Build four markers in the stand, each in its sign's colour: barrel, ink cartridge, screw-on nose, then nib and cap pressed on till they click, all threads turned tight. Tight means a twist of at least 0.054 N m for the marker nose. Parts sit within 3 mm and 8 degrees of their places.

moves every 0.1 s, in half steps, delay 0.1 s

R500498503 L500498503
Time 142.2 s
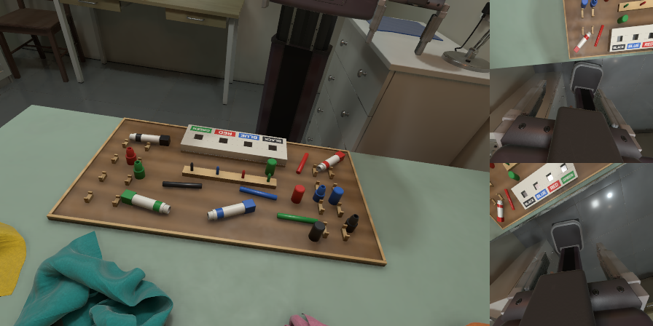C541 R502536439500600500406500534094e504424482 L585541401500600500406500534094e589428443

B503497503
B511490510
B521480520
B530471529
B538465536
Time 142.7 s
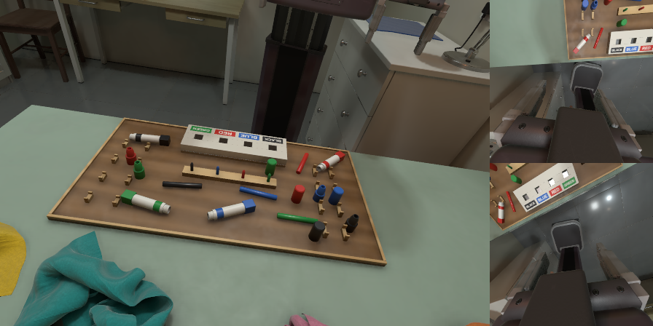C541 R499536433499600500405499530094e499424477 L583541400499600500405500530094e586428442

B543461540
B544460541
B542462539
B538466535
B530472529
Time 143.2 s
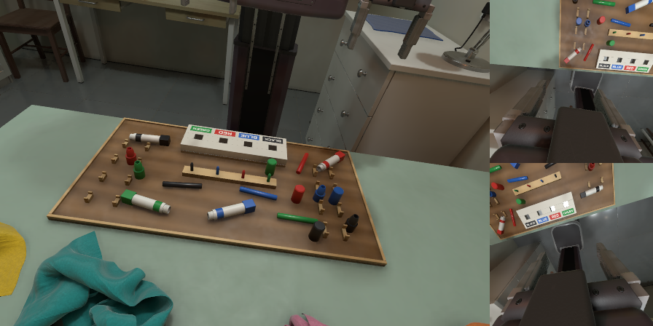C541 R482536409500600500401500515094e478424455 L570541388500600501401500515094e569428432

B521480521
B511490511
hold
hold
hold
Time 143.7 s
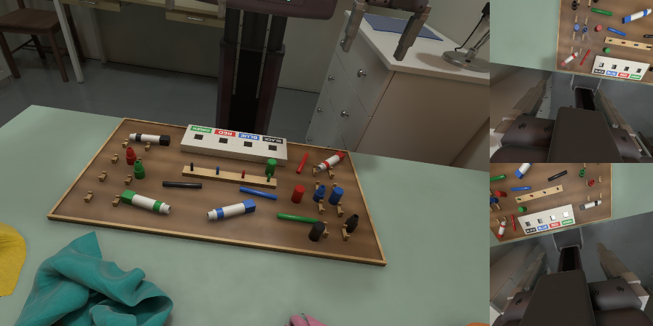C541 R478536401500600500401500510094e469424444 L567541385500600500401500510094e562427427

hold
hold
hold
hold
hold
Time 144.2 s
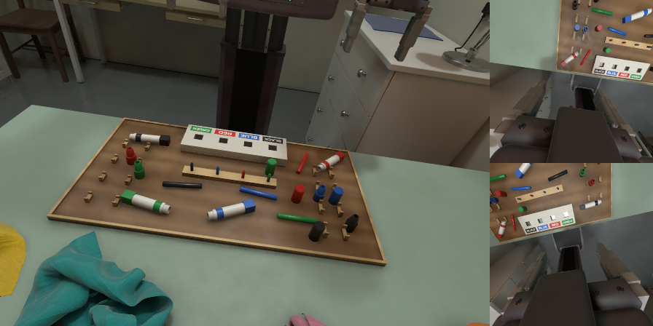C541 R478536401500600500401500510094e470424443 L567541385500600501401500510094e562428427

hold
R500502503 L500502503
R498514501e499516498 L498514501e499516498
R498528501e500532500 L498528501e500530500
R498540501e502540499 L498540501e500540500
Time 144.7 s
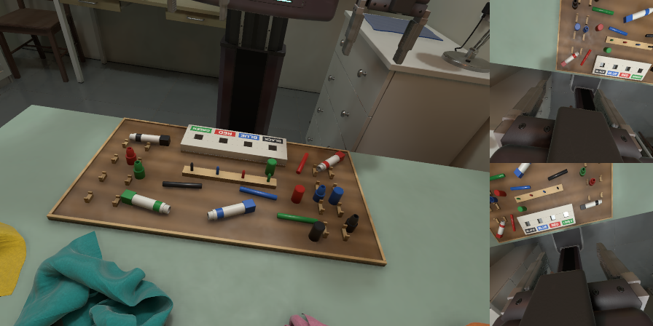C541 R479539401500600500401500510094e470425443 L568544385500600500401500510094e562429426

R498548501e501544492 L500548503e501546494
R500548503e502544493 L501546502e501544494
R500542503e502542499 L500540500e500540497
R500536503e500540503 L498536501e498540501
R500538503e500540500 L498538504e498542501
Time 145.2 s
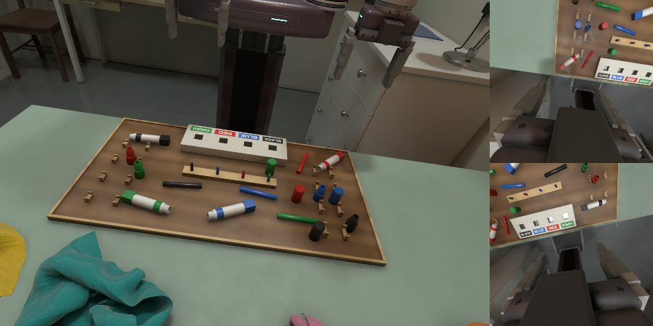C541 R478551401500600500401500510094e470437442 L568556385500600501401500510094e562441425

R500538503e500540500 L500538503e500540500
R500538503e500540500 L500536500e500540500
R500536503e500540503 L500536503e500538503
R500538503e500540500 L500538503e500540500
R500536503e498538501 L500534503e500538503
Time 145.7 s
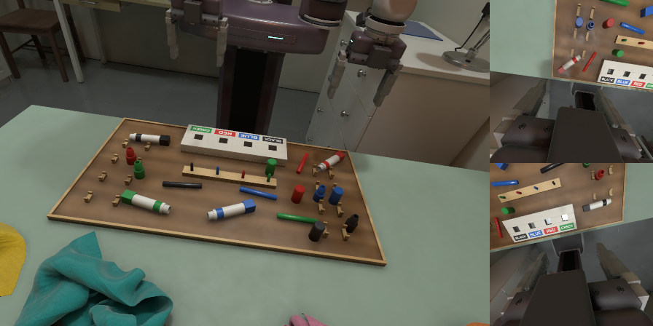C541 R479562401500600500401500510094e470448442 L568567385500600500401500510094e562452425

R498526501e497534510 L498524501e499534508
Re497520510 Le499518508
L500500503
hold
hold
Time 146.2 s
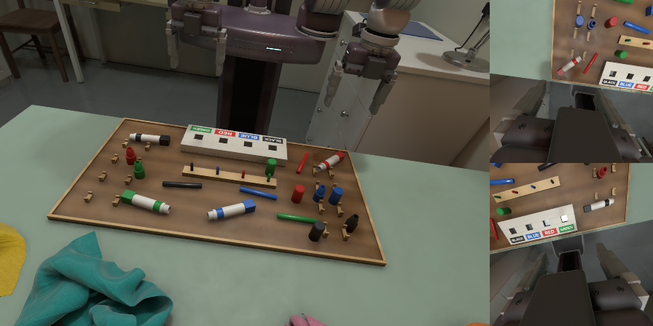C541 R478567401500600500401500510094e469455444 L568572385500600500401500510094e562458427

hold
R492514496500480500460
R481530492500456500460
R469548483500432500460
R463560478500414500486
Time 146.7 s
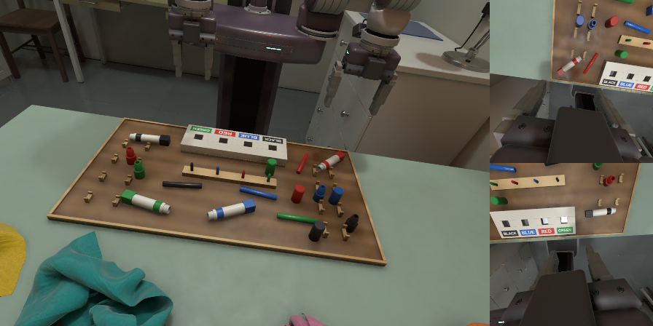C541 R476571399500600500401500487043e469456440 L568572385500600500401500510094e562458427

R459564477499406498500
R456566476497402500500
R457566478498402501500
R459564477498404501500
R461558480498414501500
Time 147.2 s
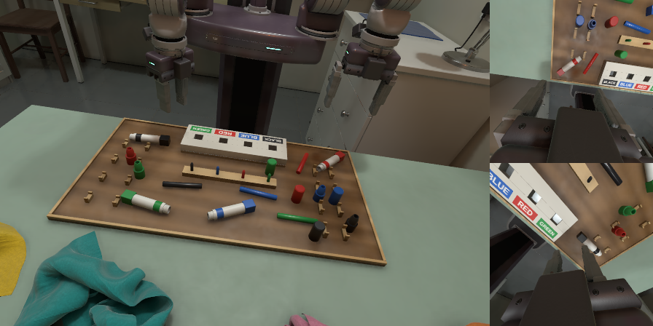C541 R465590392500600501449501414041e464468424 L568572385500600500401500510094e562458427

R466550483497426500500
R476536489497446500500
R485520494498468501500
R493508498498486501500
R498502501498496501500
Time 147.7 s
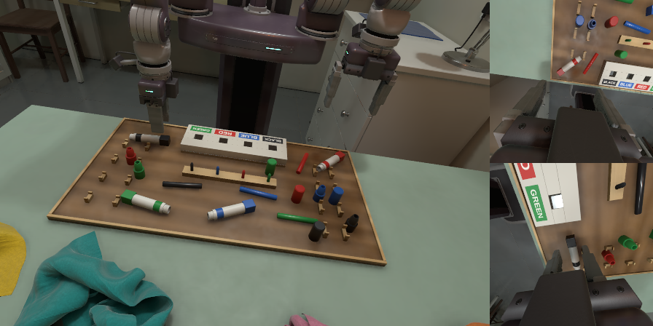C541 R458600388500600500498500400041e459478415 L567572385500600500401500510094e562458427

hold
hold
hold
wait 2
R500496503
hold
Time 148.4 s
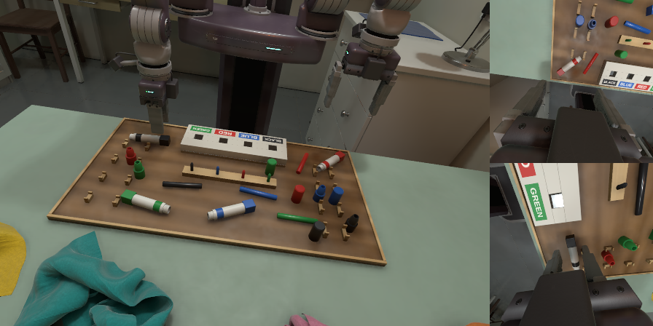C541 R458600388500600500499500400041e459478414 L568572385500600500401500510094e562458427

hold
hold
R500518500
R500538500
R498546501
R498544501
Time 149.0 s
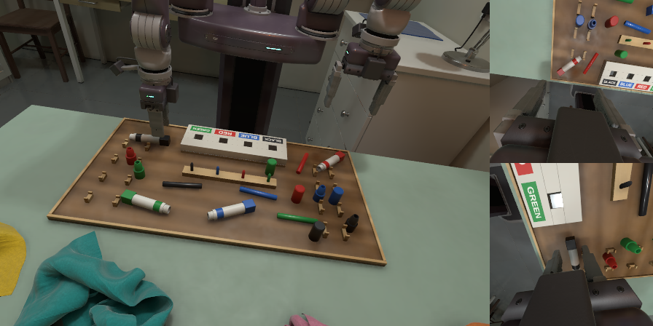C541 R458604388500600500499500400041e459481412 L568572385500600500401500510094e562458427

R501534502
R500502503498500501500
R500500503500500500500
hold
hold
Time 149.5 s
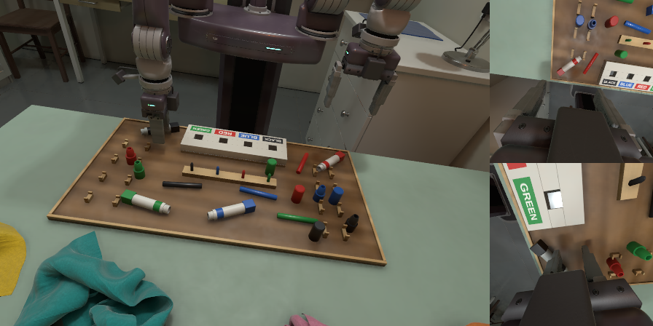C541 R458608389500600501499501400041e459484410 L568572385500600500401500510094e562458427

hold
R498476504500494500500
R496454511500484500500
R489458534498460501500
R482474555498440501493
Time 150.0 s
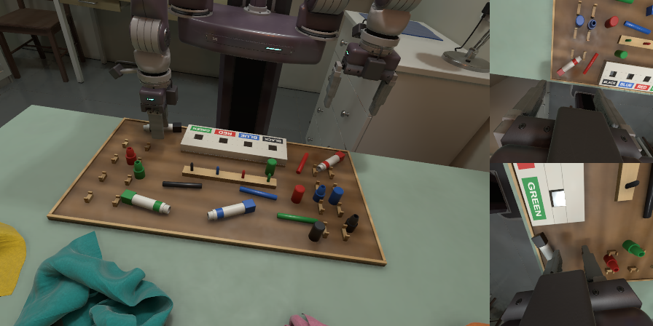C541 R457603389500600501505501400041e459480413 L568572385500600500401500510094e562458427

R481490550500446500500
R486500537502464499500
R494502518500482500500
R499500506500494500500
hold
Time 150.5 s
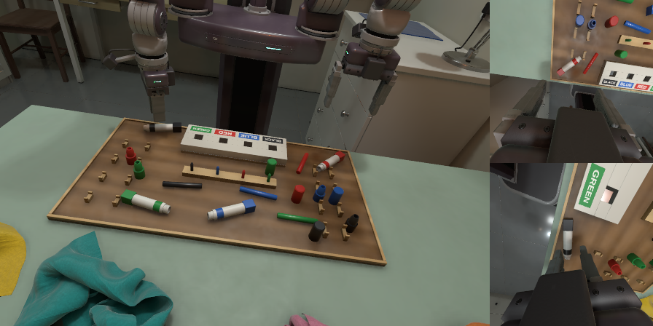C541 R453601400500600500543500410034e456476418 L567572385500600500401500510094e562458427

R500498503
hold
hold
hold
R513498507500510500500
R528500513500518500500
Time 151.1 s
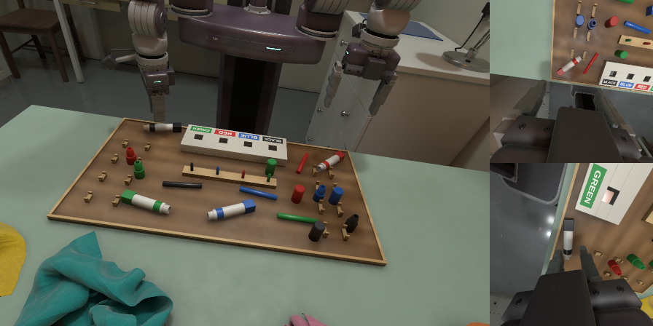C541 R454601400500600500542500409034e456476418 L567572385500600500401500510094e562458427

R538500519500524500500
R540498519500528500500
R532498515500522500500
R520500510500512500500
R509500505500506500500
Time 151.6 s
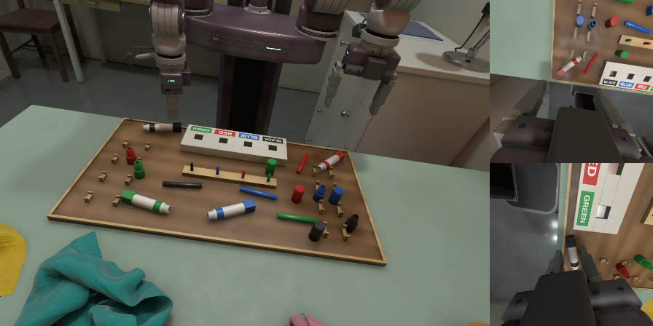C541 R463601404500600500523500403034e463475419 L568572385500600500401500510094e562458427

hold
hold
hold
hold
R500522500
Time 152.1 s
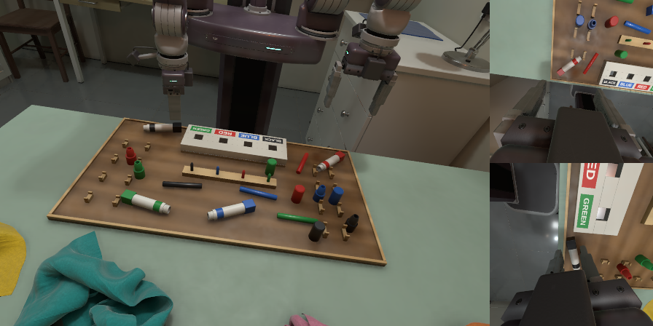C541 R464601404500600500521500402034e464475419 L568572385500600500401500510094e562458427

R500544500
R500544503e499542483 Le500498500
R500530503e500532497 Le500498500
R500514503e500516497
Re500504497
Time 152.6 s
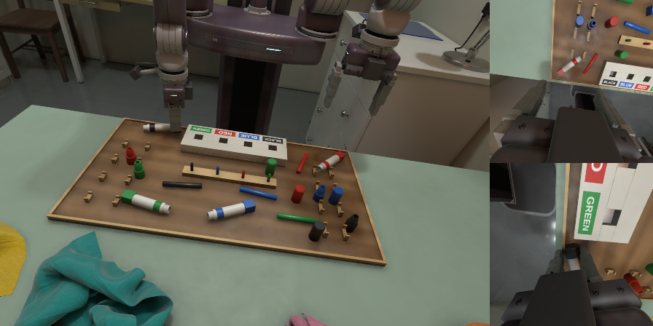C541 R464610404500600500521500402034e464483415 L567572385500600500401500510094e562458427

hold
hold
R501500502500500500466
hold
R498498501
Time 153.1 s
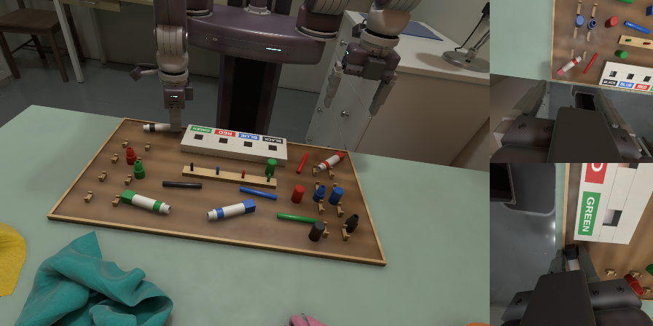C541 R464610404500600500521500402020e464484414 L568572385500600500401500510094e562458426

R498498501
hold
hold
R501474502499502498500 L477486503496498511460
R504450499499512496500 L447472504490496523460
R513442494499544488500 L417458507486496537460
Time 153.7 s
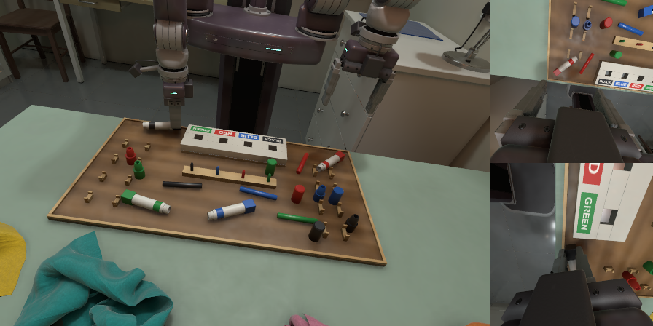C541 R464607404500600500519500402020e464482415 L564570385495600498401495509077e562458428

R523444487500578480500 L392444511484494551482
R526448482503594475500 L381436510486494557500
R528454478506598472500 L378434510489494560500
R529458475509600470500 L377432508493496562500
R530458477514598469500 L381434507494498561500
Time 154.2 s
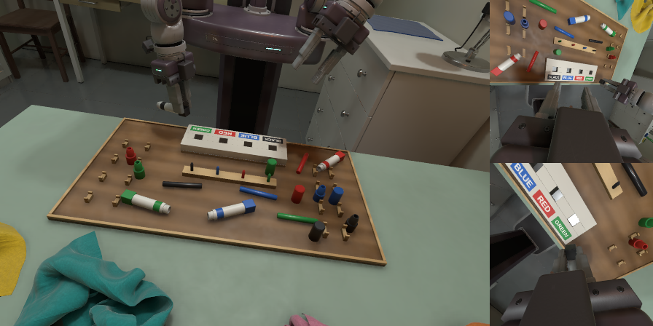C541 R470593399518598495445506417020e461472428 L534555387451586485413451506043e559453441

R528458478521596468500 L394454507496500549500
R528458478524596466500 L410476505497500535500
R530460477527594466500 L439496500499500518500
R530460477531592465500 L468508498499500508500
R530458479537590463500 L487508500
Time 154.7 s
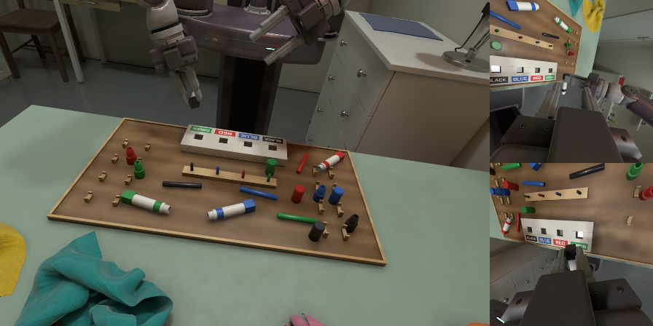C541 R479582393540591488408540496020e459467431 L511548387427566483432427507043e556455441

R530458479540586461500 L497502502
R528458478543584461500
R530458479548582460500
R530458479550580460500
R527458479550574460500
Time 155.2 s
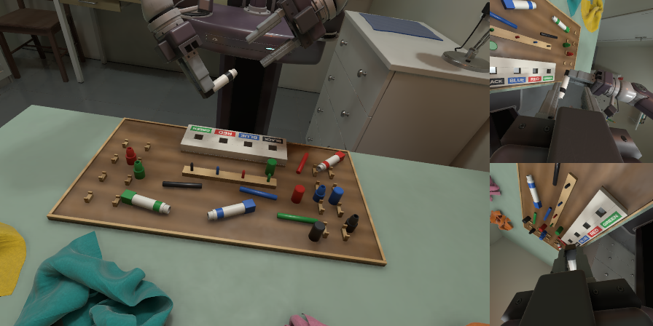C541 R487570386559579483458548577020e457464430 L510549387426565483433426507043e556456439

R522466486542556467500
R514476492530536477500
R506488495516520488500
hold
hold
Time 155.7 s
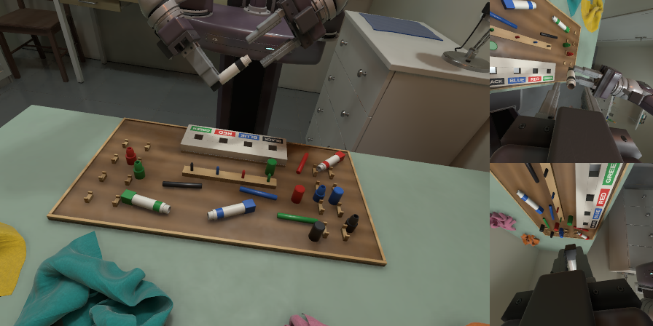C541 R491564383569570480501527596020e456463429 L510549387426565483433426507043e556456439

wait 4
L500498503
hold
L501496504
hold
L500498503
L498502501
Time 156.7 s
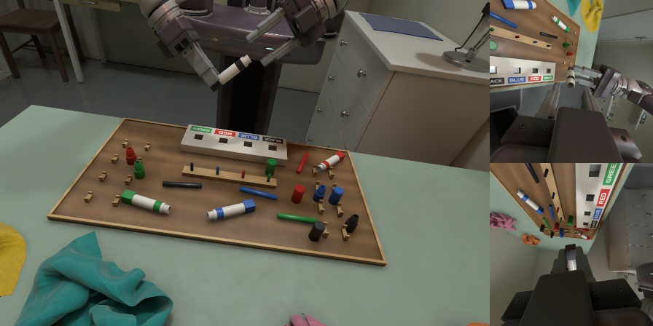C541 R491564383568570480501527596020e456464429 L510549387426565483433426507043e556455440

L490510497502502499500
L481518495
L475522494
L473524495
L478518497
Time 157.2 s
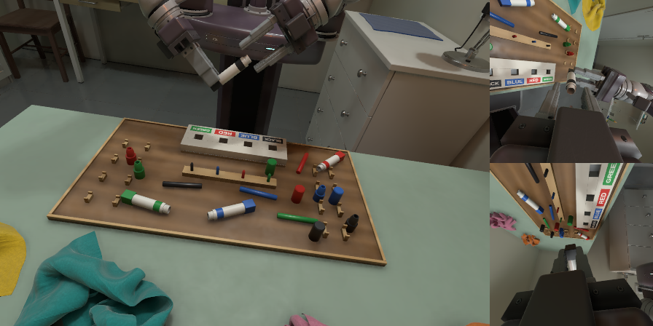C541 R491564383568570480501527596020e456463429 L506553386427566484432427507043e554458435

L484512500
L493504501
L498500501
hold
L501498502500500500460
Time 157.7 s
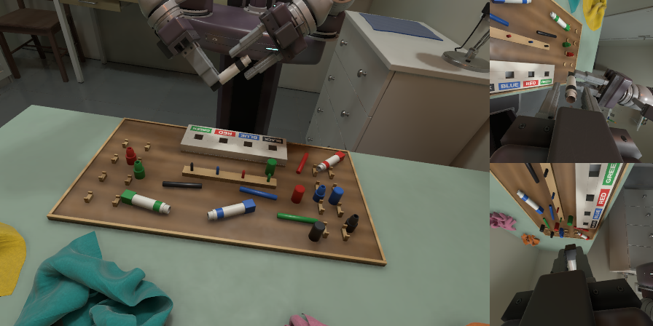C541 R491564383568570480501527596020e456463429 L502556385427566484432427507043e552460432

L501498502500500500460
L501498502500500500462
hold
L500498503
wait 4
R501498502500500500523
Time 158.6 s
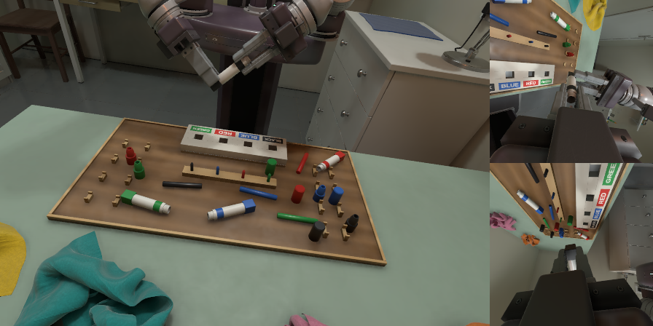C541 R491564383568570480501527596020e456463429 L502556385427566484432427507020e552459433

hold
hold
hold
R492490506
R477476510
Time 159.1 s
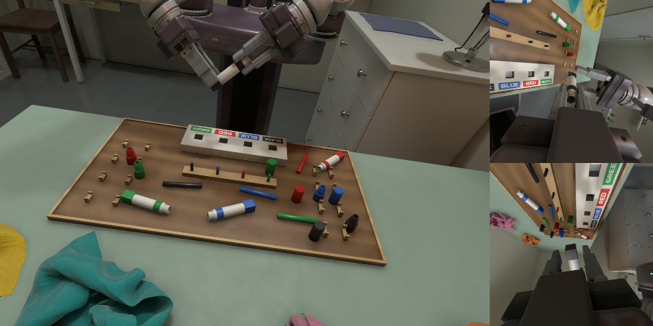C541 R491564383568570480501527596043e456463429 L502556385427566484432427507020e552460432

R467472506501500502500
R458480495501500504500
R455506472507504515497 L508508501501498492500
R454540445518508532500 L522526503504498479500
R454566429523512545500 L541548503510498464500
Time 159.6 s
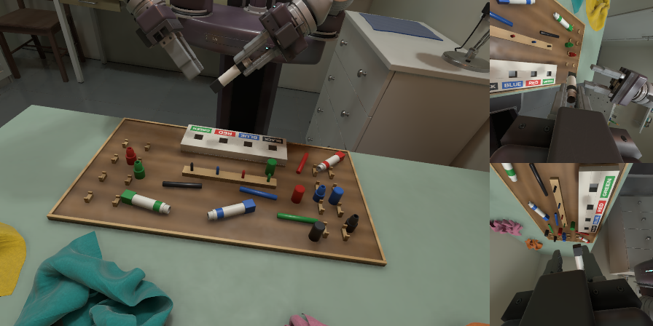C541 R480562379562576482501523597040e453461432 L504557386430570484429430506020e552459433

R455578421524516553500 L558566506514498450500
R457580417523518555500 L570574508516496442500
R456578415521520560500 L573576509515494438500
R457576417516520553500 L570570508514496440500
R460574414511520540500 L563562506514496446500
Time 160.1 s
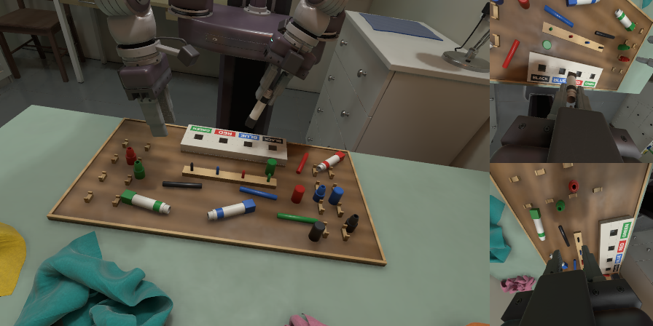C541 R467583357516599497510502599040e459475412 L520576387471596494404471497020e547460426

R465570420505518526500 L549548504508496455500
R472562433500514513500 L534532504504498469500
R482546451498510504500 L519516505502498483500
R490528467498508501500
R495514481
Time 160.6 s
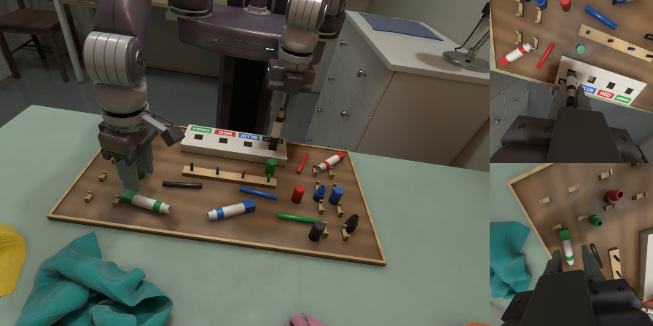C541 R459599339500600501523499597040e461501397 L530586388500600500400500493020e540464416

hold
hold
R501500502
hold
hold
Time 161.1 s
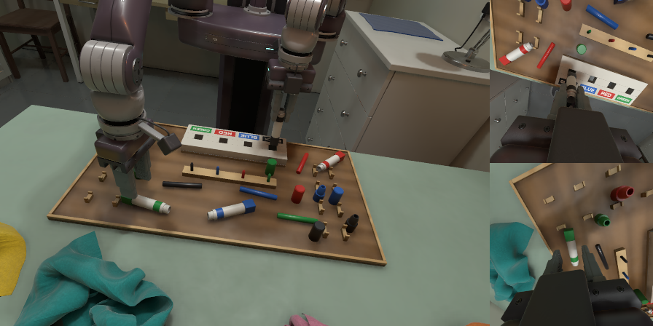C541 R459601337500600501524500597040e461505395 L530586388500600500400500493020e540464416

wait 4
R502516503 L503512500500502500500
R502536503498500501500 L502524499
R500546503 L502526499
R500544503497502500500 L500520500
R500536503
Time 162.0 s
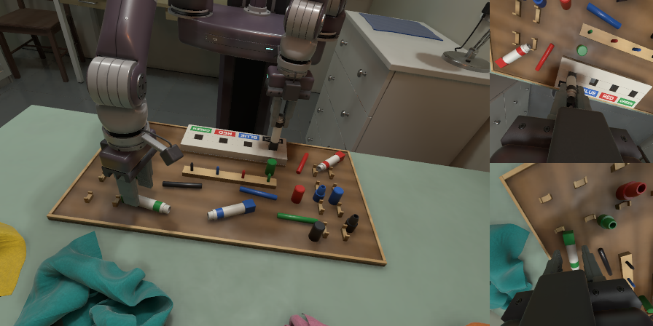C541 R459607337499600500524500597040e461510394 L530590387500600500400500494020e539467413

R501524502 L500500503
R501510502
hold
hold
R500498503500500500460
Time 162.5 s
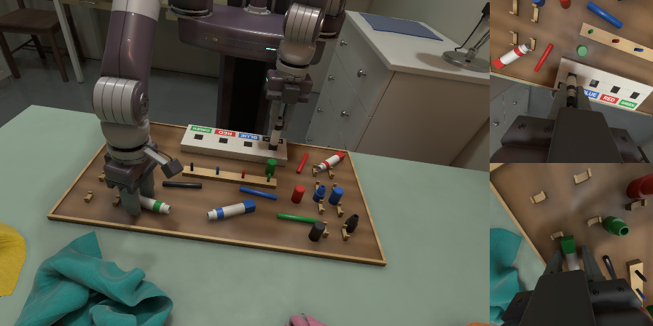C541 R459613337500600499525501597040e461514394 L530591387500600500400500494020e539468412

hold
hold
hold
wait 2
L501506502
L501514502
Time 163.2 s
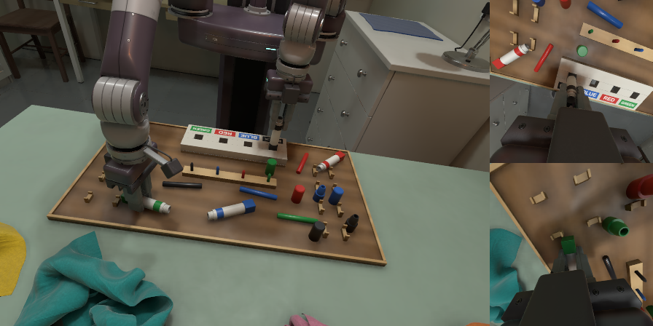C541 R459613337500600499525501597020e461514394 L530591387500600500400500494020e539468412

R501498502 L501514502
L500510503
hold
L501502502500502500514
L501502502500500500500
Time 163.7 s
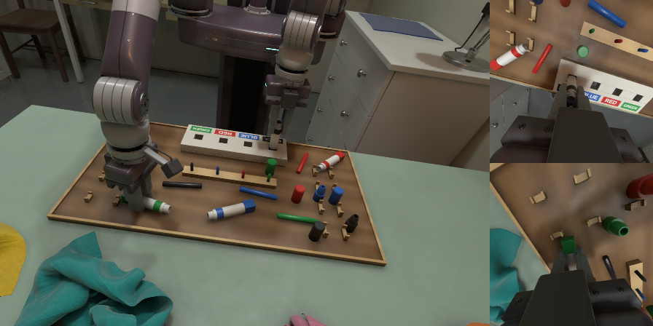C541 R459613337500600499525501597020e461514394 L530594387500600500400500495020e538470410

hold
hold
R500494503 L500494503500500500509
R500472503 L500476503500502500500
R504446505499498498500 L500454503498504501500
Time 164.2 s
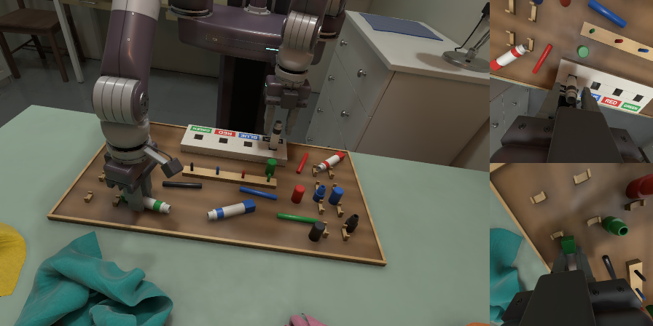C541 R459613337500600499525501597020e461513394 L530594387500600500400500495043e538471410

R516426523498496491500 L497430502498504507500
R533418545496492482500 L491414502498504514500
R550418567489486470500 L481412502493504533500
R562424586486482460500 L474416503491502553500
R567428592485480456500 L464416500487502561500e551468549
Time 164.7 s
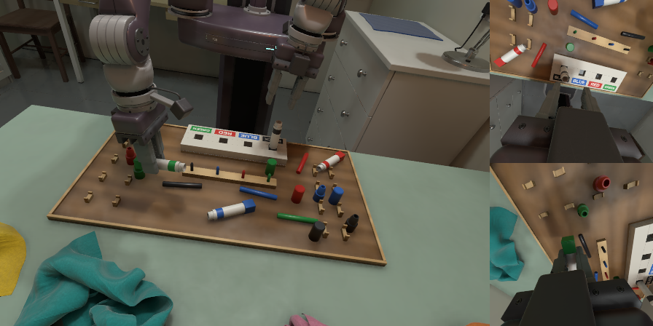C541 R468593348517598493517504598020e460491401 L527574388482598496402482498043e546458424

R570430592484480457500 L456416499485502562500
R567432592481480456500 L446418496484502561500
R567432592481480456500 L439426497483500559500
R560436583480482462500 L441448496487500545500
R551444572481486466500 L448472495492500529500
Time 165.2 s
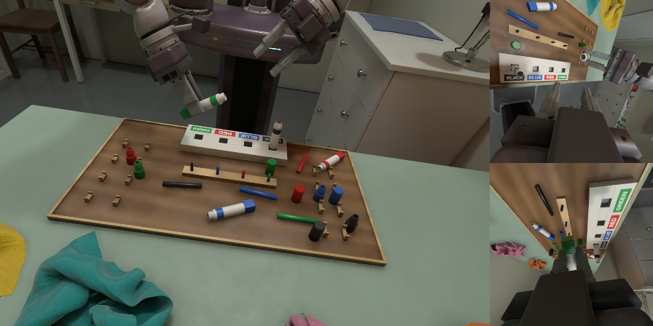C541 R486574373554582483503518598020e458470420 L514553387434574485425434505043e555453435

R538460552487490474500 L461494495497500515500
R523476530493494485500 L475508497
R511488514497496492500 L489508499
hold
hold
